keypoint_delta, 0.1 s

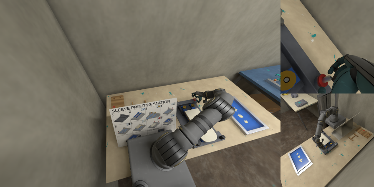R 488 677 497, 0 100 0, -37 0 93, 21, tips 14 16 91, 14 63 92, 5 36 61. Base. Camera 737, 0 77 64, 100 0 0

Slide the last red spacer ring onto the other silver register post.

R500486501t500500500i500500500m500500500 B500500500
